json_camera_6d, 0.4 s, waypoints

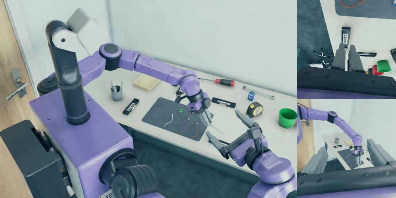R 219 76 939, -43 -52 74, 81 -59 6, 94. L 254 98 1414, 44 82 38, 58 -58 58, 12. Base. Camera 1104, -3 -76 -65
{"right": {"position": [0.219, 0.076, 0.939], "rotation": [-0.404, -0.621, -0.672, 0.806, -0.588, 0.059], "gripper": 0.094}, "left": {"position": [0.254, 0.098, 1.414], "rotation": [-0.692, 0.036, 0.721, 0.576, -0.576, 0.581], "gripper": 0.012}, "base": [0.000, 0.000, 0.000]}

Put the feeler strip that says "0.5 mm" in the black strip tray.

{"right": {"position": [0.219, 0.076, 0.939], "rotation": [-0.404, -0.621, -0.672, 0.806, -0.589, 0.059], "gripper": 0.094}, "left": {"position": [0.283, 0.136, 1.421], "rotation": [-0.706, 0.157, 0.691, 0.504, -0.574, 0.645], "gripper": 0.008}, "base": [0.000, 0.000, 0.000]}
